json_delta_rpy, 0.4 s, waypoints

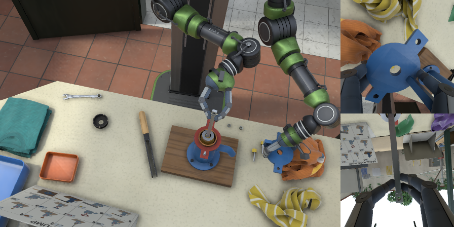R 556 118 366, 96 -5 -28, 5 100 1, 6, tips 0 -11 144, 12 12 146, -12 12 147. L 551 370 160, 12 -17 -98, 48 -85 20, 66, tips 0 43 143, 12 -41 145, -12 -38 144. Camera 1038 64 1277, -45 -8 -89, -18 98 1

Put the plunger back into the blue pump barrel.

{"right": {"position": {"x": -1.9, "y": -0.4, "z": -79.6}, "rotation": {"roll": -0.1, "pitch": 0.2, "yaw": 2.9}, "grip": 0.00, "thumb": {"thumb_x": 0.0, "thumb_y": 20.0, "thumb_z": -9.0}, "index": {"index_x": 0.0, "index_y": -22.8, "index_z": -11.9}, "middle": {"middle_x": 0.0, "middle_y": -23.0, "middle_z": -12.0}}, "left": {"position": {"x": -0.6, "y": 0.0, "z": 2.3}, "rotation": {"roll": 0.0, "pitch": -0.1, "yaw": 0.0}, "grip": 0.41, "thumb": {"thumb_x": 0.0, "thumb_y": -29.0, "thumb_z": -6.1}, "index": {"index_x": 0.0, "index_y": 20.9, "index_z": -2.3}, "middle": {"middle_x": 0.0, "middle_y": 14.3, "middle_z": -1.2}}}
